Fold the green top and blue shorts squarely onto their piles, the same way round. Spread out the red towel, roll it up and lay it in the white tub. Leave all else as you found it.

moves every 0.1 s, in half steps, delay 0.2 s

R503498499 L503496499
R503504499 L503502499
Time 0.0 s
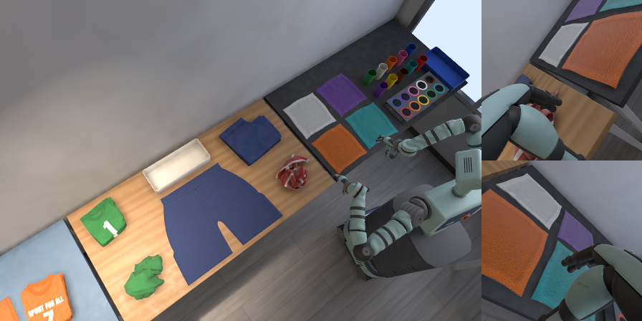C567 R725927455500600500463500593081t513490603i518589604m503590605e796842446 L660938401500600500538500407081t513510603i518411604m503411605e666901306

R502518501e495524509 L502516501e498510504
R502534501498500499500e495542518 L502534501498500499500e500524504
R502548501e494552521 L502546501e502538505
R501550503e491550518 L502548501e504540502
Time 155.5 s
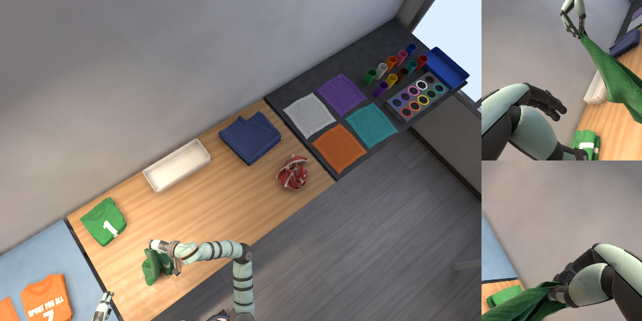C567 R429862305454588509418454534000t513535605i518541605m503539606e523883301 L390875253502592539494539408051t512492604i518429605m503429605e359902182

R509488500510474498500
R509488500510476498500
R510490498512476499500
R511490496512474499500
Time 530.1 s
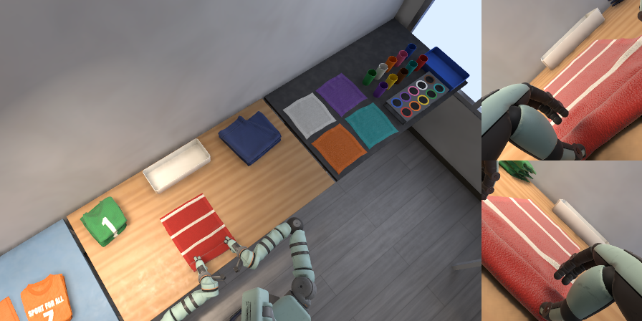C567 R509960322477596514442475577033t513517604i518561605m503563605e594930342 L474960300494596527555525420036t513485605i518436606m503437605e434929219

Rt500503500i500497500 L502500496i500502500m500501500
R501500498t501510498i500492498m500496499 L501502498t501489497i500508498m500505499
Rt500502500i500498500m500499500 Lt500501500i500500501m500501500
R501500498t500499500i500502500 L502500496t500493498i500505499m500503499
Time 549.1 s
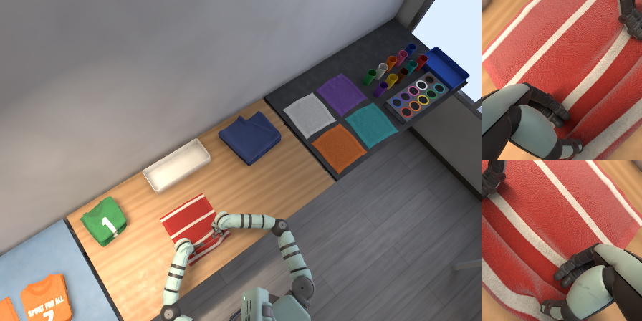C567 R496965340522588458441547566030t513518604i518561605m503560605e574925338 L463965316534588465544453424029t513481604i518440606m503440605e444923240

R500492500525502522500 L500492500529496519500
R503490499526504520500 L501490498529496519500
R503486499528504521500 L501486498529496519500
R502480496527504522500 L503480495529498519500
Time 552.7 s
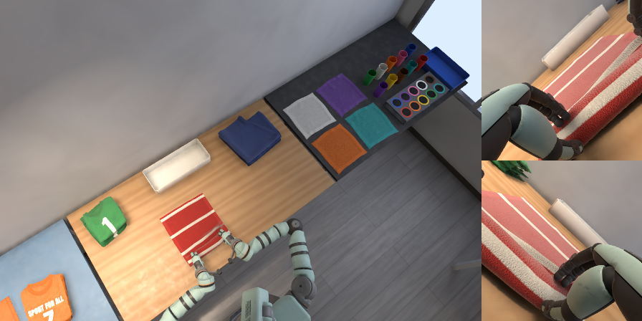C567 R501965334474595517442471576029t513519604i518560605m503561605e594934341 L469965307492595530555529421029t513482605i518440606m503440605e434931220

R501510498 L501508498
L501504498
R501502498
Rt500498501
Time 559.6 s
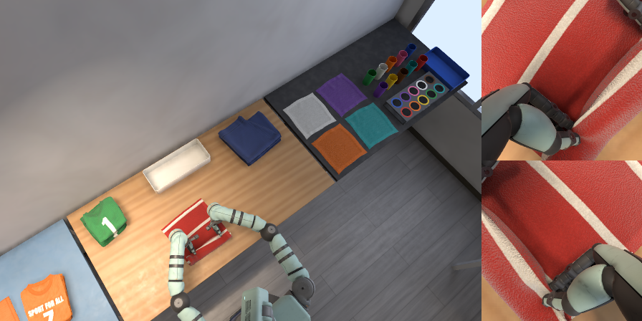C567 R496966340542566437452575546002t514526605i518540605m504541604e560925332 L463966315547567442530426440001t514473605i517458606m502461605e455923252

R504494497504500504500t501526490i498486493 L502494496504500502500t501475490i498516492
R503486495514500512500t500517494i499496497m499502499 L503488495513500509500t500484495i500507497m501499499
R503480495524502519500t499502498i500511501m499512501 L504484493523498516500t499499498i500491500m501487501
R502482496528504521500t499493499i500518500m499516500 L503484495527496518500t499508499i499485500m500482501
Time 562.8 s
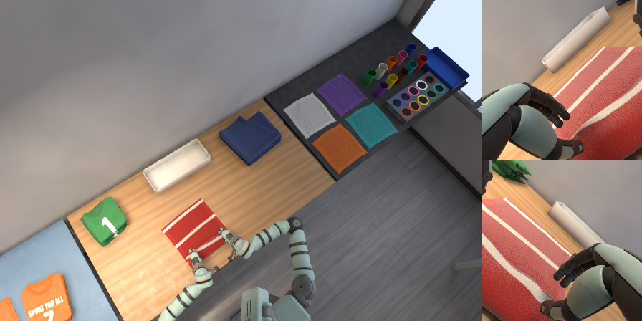C567 R501956333476596512441476577029t512519605i518560605m504560605e593929342 L468956309496597526555524420029t513481604i518440606m503440605e434925221

L501498498
R504500497502500501500t500504500i500496500m500496500 L502500496
R507506490505500503500i500498500m500499500 L505506489501500503500
R508512484509502505500t500501500i500499500 L507512486503500504500
R509516482508502506500t500501500i500499500m500499500 L508514484504498502500
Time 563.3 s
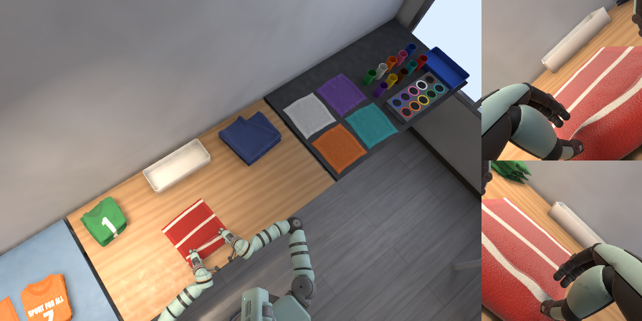C567 R501956333476596513441475577027t513519605i518559605m504559605e593929342 L468956309496597526555523420029t513481604i518440606m503440605e434925221

R509516482508502506500t501509498i500494499m500496499 L508516484
R511516483509500505500t500502500i500497500m500497500 L511516483501500503500
R510516485507500504500t500506498i500496499m500498499 L507516486503500504500
R505512491t500497501i500501501m500500501 L505514491
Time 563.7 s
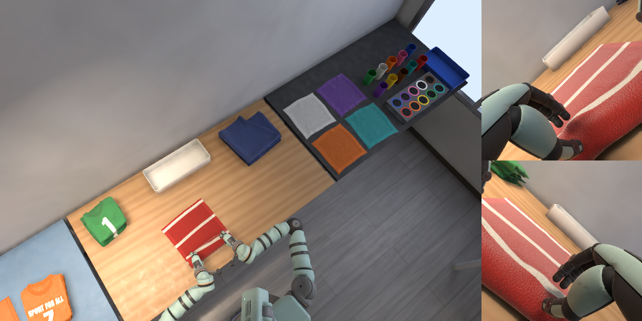C567 R503960330472594519443468576021t513523604i518556605m504557605e593933341 L469960306494596527555526421029t513481604i518440606m503440605e434928220

R502512496t500498501 L502512496
R501512498 L503512499e502504501
R501510498 L503512499
R501510498 L501510498
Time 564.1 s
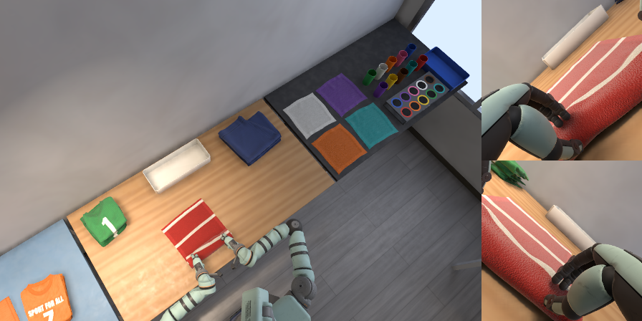C567 R504963328471593522444465575018t513525604i518554606m504555605e593936341 L470963304493596529555528421029t513481604i518440606m503440605e434930219

R501512498 L501512498
R501512498 L501510498
R501510498 L501508498
L503504499
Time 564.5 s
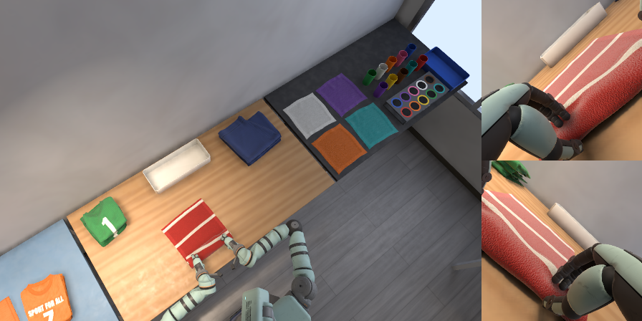C567 R504967328471593522444465575019t513524605i518555606m504555606e594938341 L470967304493596528555528421029t513481604i518440606m503441605e434932219

Rm500500499
R500500500500500500500i500500499m500499499 L500500500
hold
R501500498502500501500t500505500i500495500m500496501 Lt500496500i500505500m500504500
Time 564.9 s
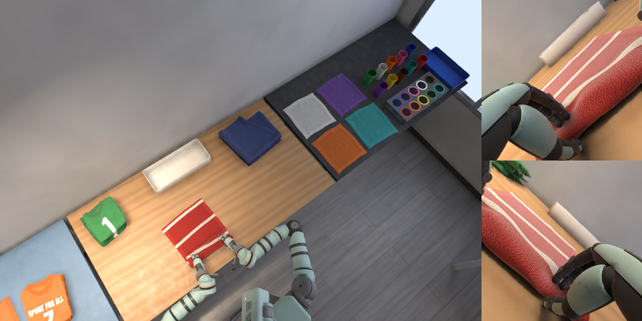C567 R504968328471593522444465575018t513524605i518555606m504555605e594939340 L470968304493596529555528421029t513481604i518440606m503440605e434932219

R500502500507502508500t500506500i500496501 L500502500503498504500t500495500i500506500m500505500
R499506502513502513500t500506500i500495500m500495500 L499502502506498505500t500495500i500506500
R499506502519502516500t500507499i500493499m500494499 L498502504511500505500t500495500i500507499m500505500
R497506501518502513500t499507499i500492499m500494499 L498502504512500508500i500508499m500505500
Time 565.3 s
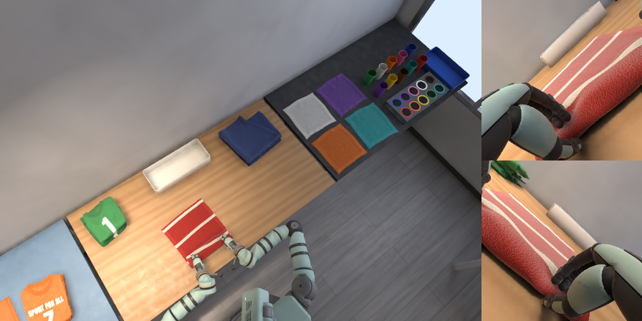C567 R503968329467591526446459574014t513526605i518552606m504553606e594941340 L470968304491595530555530422022t513478604i518444606m503443605e434934219

R496504503510502507500t499502499 L499502502515498510500t500495500m500505500
Rt500508498i500494498m500497499 L501504503519496512500t500494500i500507500m500505500
Rt500517494i499489495m500494497 L498504504519498512500t500498500i500502500m500505500
Rt501525490i499485493m500492496 L498504504515498510500t500499499m500506499
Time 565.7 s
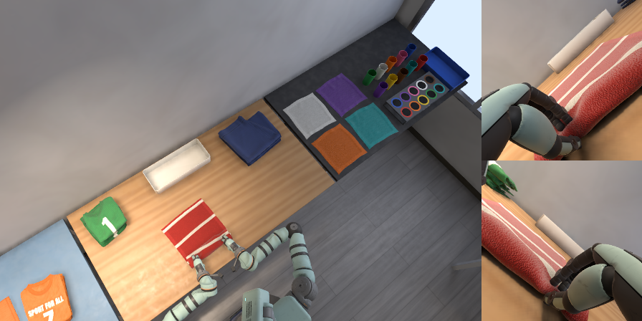C567 R503968329460585535451448570009t514528605i518549606m504550606e595944339 L469968305485591538554540426017t513477605i518448606m503447605e435936218

Rt501523490i499485494 L499504502508498506500m500507499
Lm500507499
Lm500507499
Lt500496499i500505498m501503498
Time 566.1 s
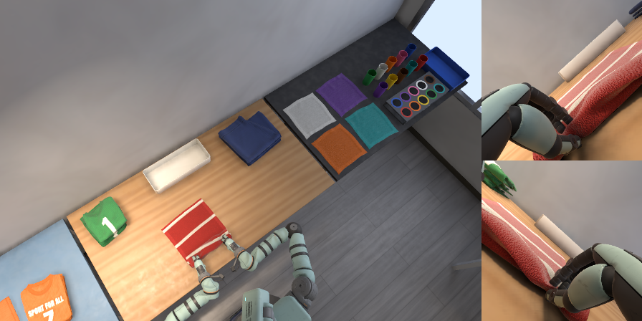C567 R503968330460585536451448570003t514532604i519547605m503549605e595945339 L469968306479585548552551431014t513476605i518448606m503450606e435941218

Lt500488497i499511497m501505497
Lt501480494i499515495m501508496
Lt502478492i499515494m500509496
Lm500509496
Lt502481493i499512495
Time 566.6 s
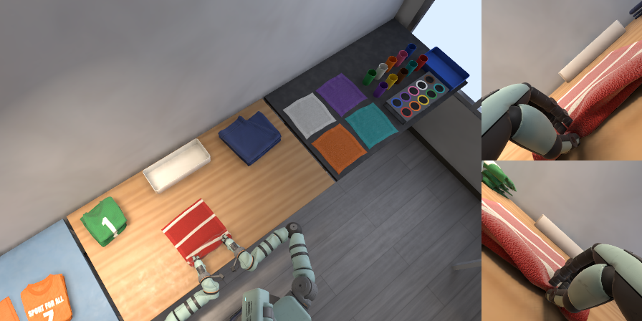C567 R503968330460585536451448570003t514532604i519546605m503549605e595945339 L469968306478585548551552431007t513472604i518455605m504452606e435941218

R501498498497500496500 L500498500496500498500m501509496
R503490495489498490500 L502490496490502493500e496476503
R505484491482496487500 L506484492486504488500t501480492i497513494m501510496
R507482486484498487500 L512482486485502490500
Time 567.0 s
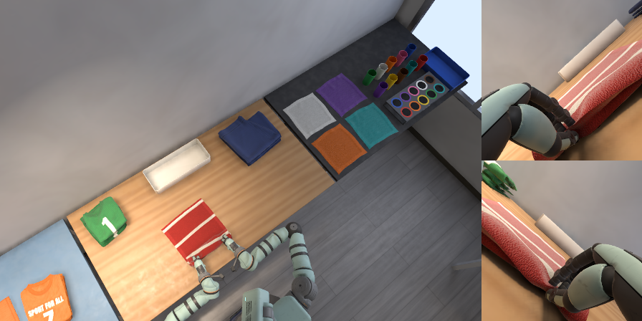C567 R503968330462586534450450570003t514532604i519546605m503549605e594944339 L469968306479586546552550430004t514471604i520455605m504453606e435940218

R510482485489498490500t501517493i497489495m500495498 L513482482486502493500
R510482485491498491500t500510496i498494497m500498499 L513484482488502492500
R509484487491498491500t500510497 L513484482490500493500i499514494
R509484487488498492500 L513484482490500493500
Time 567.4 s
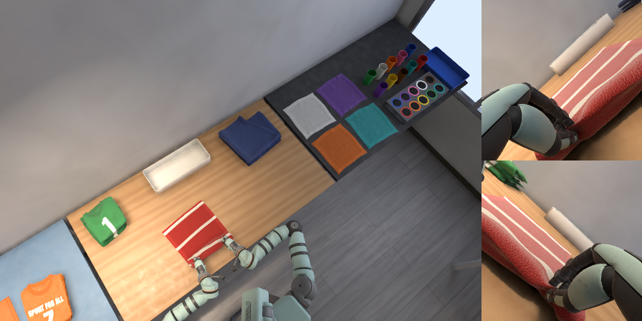C567 R505965327469592524445462574002t513533604i518546605m503547604e594940340 L471965303487592537553538424002t513470604i517455605m504456605e434935218

R511484488488500492500 L513484482488502492500t502480492
R511484488490500493500i499493498 L513484482488502494500m499508496
R507486490489498490500 L511486488488502494500
R500488500485498486500 L501488498483502489500m500508496
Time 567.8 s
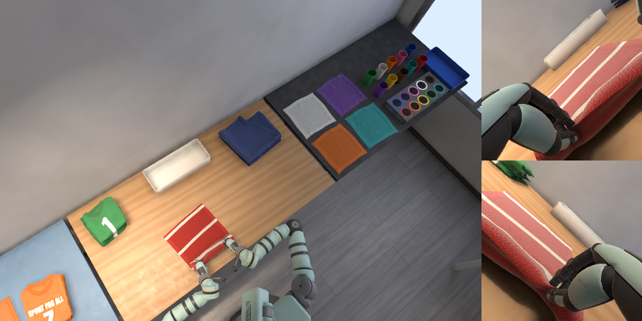C567 R507962324475595516442472576002t513533604i518547605m503548605e593936341 L474962299492595529555529421002t513471604i518456605m504456605e434931218

R493488510481498484500 L493486510479502487500t502479492
R489486512479498485500 L491486513478502486500i498514494
R492486512479498485500 L492488512479502485500
R492486512481496484500 L492488512479502485500t502478491
